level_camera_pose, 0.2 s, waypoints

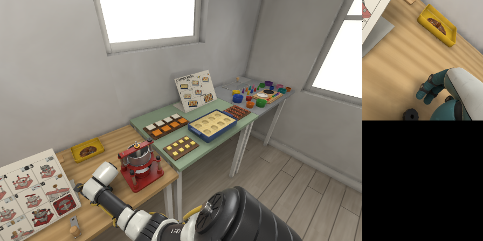R -365 704 464, 0 100 1, -60 0 80, 39, tips 15 19 124, 24 73 125, 6 74 125, -10 41 66, -21 39 60. Base. Camera 747, 0 56 83, 100 0 0
R409676366500600501440500580039t500500500i500500500m500500500r500500500l500500500 B500500500

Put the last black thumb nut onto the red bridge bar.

R409678366500600501440500580040i500501500r500500499l500499499
